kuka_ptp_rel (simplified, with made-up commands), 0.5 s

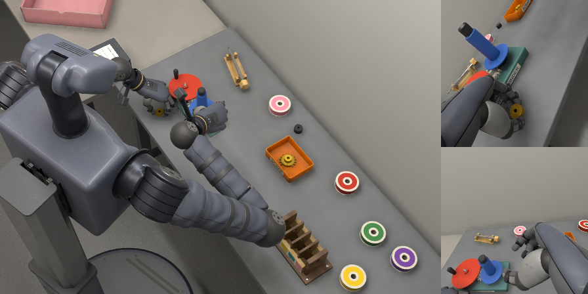R joints 36 36 -66 137 -3 -89 124, 454 -44 238, 41 60 -69, 83 -55 1, 22, tips 15 21 124, 15 72 125, 6 43 74, -10 40 66, -21 39 60. L joints 22 46 -49 100 57 -46 -17, 467 171 19, 0 0 -100, -61 80 0, 20, tips 15 -30 124, 24 -64 126, 6 -65 125, -10 -40 63, -21 -39 57. Torso joints 816. Base. Camera -386 -749 1732, 43 33 -84, 62 -79 0

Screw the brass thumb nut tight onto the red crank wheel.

R: GRIP(21.9)
L: PTP_REL {A1 -0.02, A2 0.76, A3 1.45, A4 3.28, A5 -2.69, A6 -2.22, A7 5.59}
L: GRIP(5.1)
L: SET_ring({ring_x 0.2, ring_y -0.3, ring_z -4.7})
L: SET_little({little_x -0.2, little_y -0.1, little_z -3.9})
